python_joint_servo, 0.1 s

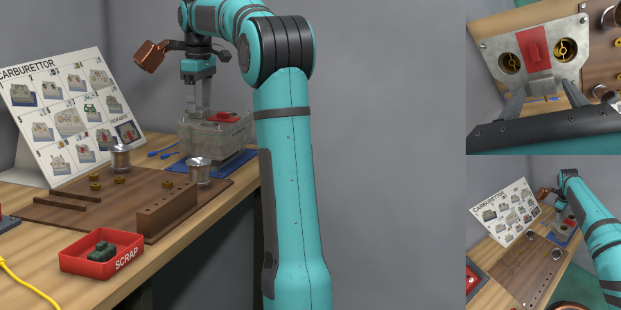R joints 17 10 84 0 86 -49, 735 -202 139, 0 0 -100, -54 84 0, 72. Camera -736 673 539, 80 -53 -30, -55 -83 0
arm.servo_j([0.290, 0.180, 1.459, -0.002, 1.501, -0.861])
arm.gripper.move(0.072)

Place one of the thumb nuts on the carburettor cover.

arm.servo_j([0.241, 0.149, 1.440, -0.002, 1.553, -1.004])
